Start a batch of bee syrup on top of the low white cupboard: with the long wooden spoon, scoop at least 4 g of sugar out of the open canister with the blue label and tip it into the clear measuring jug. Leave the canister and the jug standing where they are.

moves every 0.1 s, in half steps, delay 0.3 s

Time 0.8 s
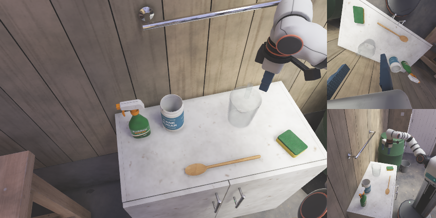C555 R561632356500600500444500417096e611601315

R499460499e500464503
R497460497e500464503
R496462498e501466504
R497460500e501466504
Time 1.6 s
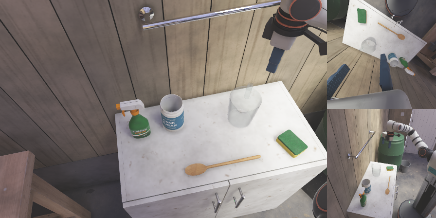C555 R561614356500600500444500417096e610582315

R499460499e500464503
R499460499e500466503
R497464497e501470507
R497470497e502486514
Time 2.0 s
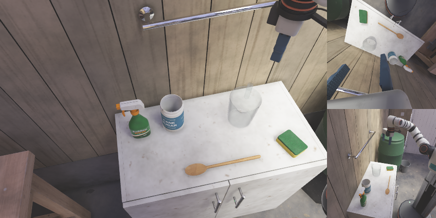C555 R561605356500600500444500417096e610573315

R499480499e504500516
Re501504510
hold
hold
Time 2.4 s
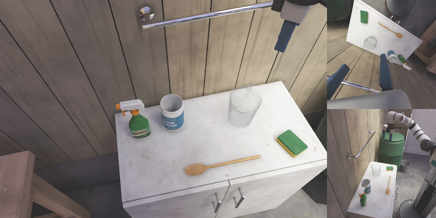C555 R561597356500600500444500417096e611567316

R497498497
hold
hold
R494506503500498500500
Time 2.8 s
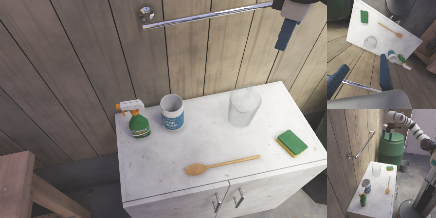C555 R561597356500600500444500417096e611567317

R487524512500494500500
R477548525500488497500
R466576534500482497500
R461602537501476499500
R458626537501472499500
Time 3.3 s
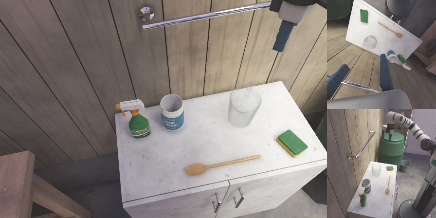C555 R560600357500600500445500416096e610569319

R457650530500468500500
R461666514501466501500e482614522
R469678496501466504500
R478684480501466504500
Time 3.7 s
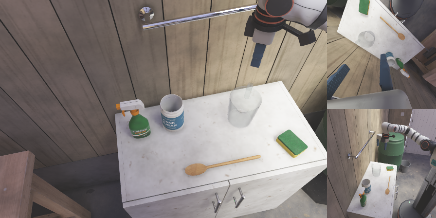C555 R552622365502600499461500408096e606581326

R491682462501466504500
R503670445503470506500
R516654433504472504500
R524632426504476504500
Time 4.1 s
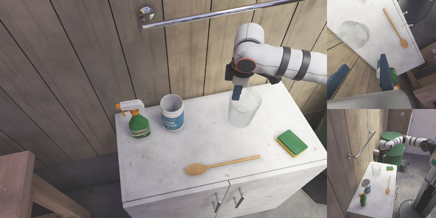C555 R546661366500600498487498401096e603608328

R528610427503480503500
R529586434501484501500
R524562447503488500500
R517540462503492500500
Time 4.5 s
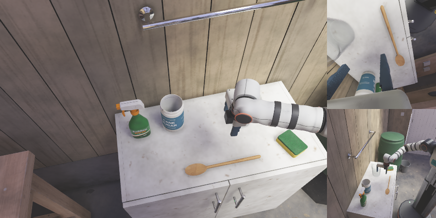C555 R549695352497600498509498400096e607629315

R509520478
R502508490
hold
hold
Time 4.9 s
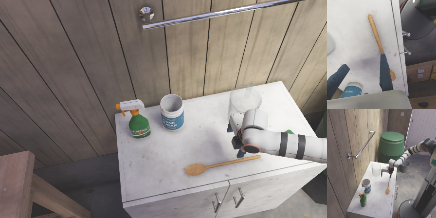C555 R555710341497600499519500402096e610638303

hold
R499498499
R499498499500500500460
R499514501500500500460
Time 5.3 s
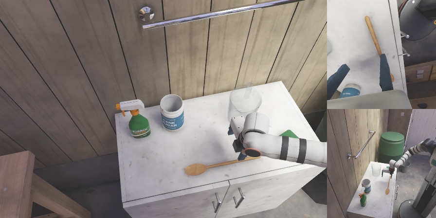C555 R555711340497600499519500402096e611638301

R499536501500500500460
R499548501500500500460
R499548501500500500467
R497540500
R499528499
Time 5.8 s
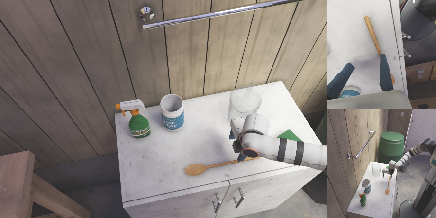C555 R555714340496600499519500402068e608642299

R500520500
R500518500
R499512499
hold
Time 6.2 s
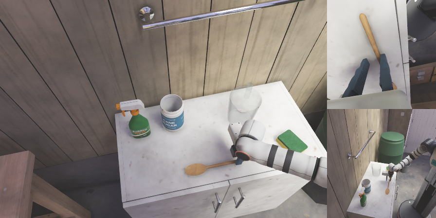C555 R555723340496600498519499402035e602648294

hold
R499502499
R499504499
R499508499
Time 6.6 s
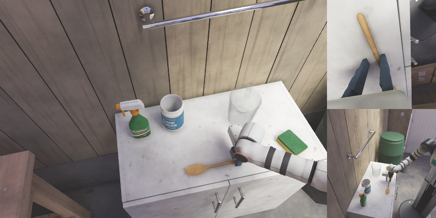C555 R555726340496600499519500402035e601649293

hold
hold
R499504499500500500465
R499500499
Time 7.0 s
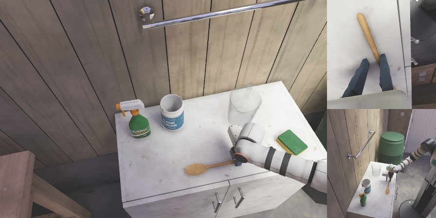C555 R555726340496600500519500402035e600649293

hold
hold
hold
R497478500497504500500
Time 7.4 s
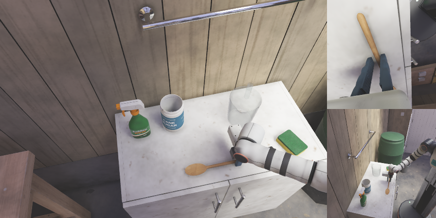C555 R555726340497600499519500402012e601649293

R496456498496510498500
R494456497493520498500
R492466494489528497500
R489470494487532498500
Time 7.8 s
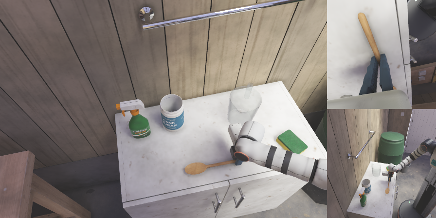C555 R555723340497600499516499401010e601649294

R487470495486534497500
R489470497486534497500
R489470497487534495500
R489470497487534495500
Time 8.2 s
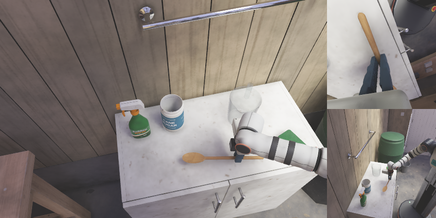C555 R553715340497600492494491401010e604645299

R487468498487532495500
R486468500487532495500
R486468500486534494500
R484466501486534494500
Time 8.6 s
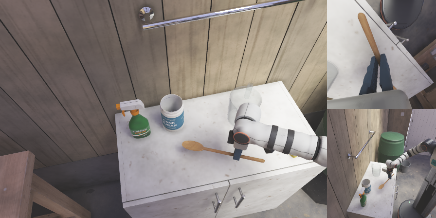C555 R552710339497599484471484406010e604641305

R484466501487534495500
R480464502487534495500
R479464504487534495500
R476462506487534498500
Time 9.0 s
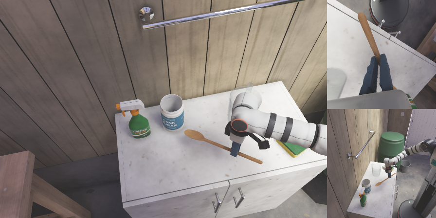C555 R548701340496596474444476421010e603637310

R474462508487532498500
R471462510487532498500
R469460510487534498500
R464458512489534500500
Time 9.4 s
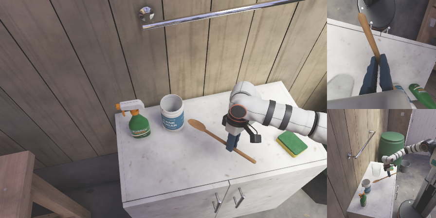C555 R543693341490594466424471441010e601633315

R461458514487534501500
R458458517486534502500
R460460516489532502500
R476474509494520503500
